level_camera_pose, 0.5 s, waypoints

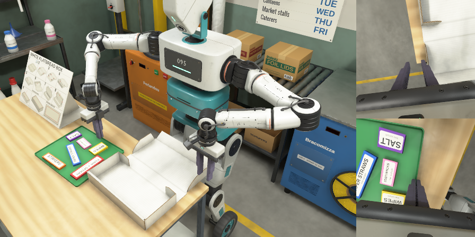R -397 947 1152, -1 100 0, 62 1 78, 3. L 88 862 809, 0 100 0, -72 0 69, 35. Base. Camera 1784, -1 59 80, 100 2 0
R401737538499600500562501578003 L522716452500600500428500569035 B500500500

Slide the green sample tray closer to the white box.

R401737538500600500562500578024
